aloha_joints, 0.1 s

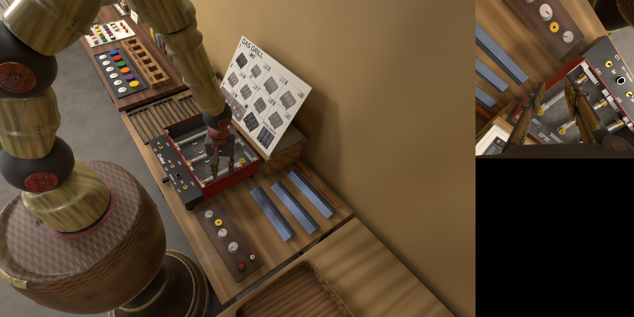R joints 16 20 28 116 2 15 -56, 443 -113 169, 1 1 -100, -61 79 0, 40. Torso joints 395. Base. Camera 79 -542 946, 45 43 -78, 69 -72 0
[0.278, 0.343, 0.496, 2.032, 0.044, 0.255, -0.976, 0.30, 0.395, 0.000, 0.000, 0.000]

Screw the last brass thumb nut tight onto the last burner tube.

[0.410, 0.324, 0.542, 2.092, -0.012, 0.179, -1.370, 0.30, 0.395, 0.000, 0.000, 0.000]
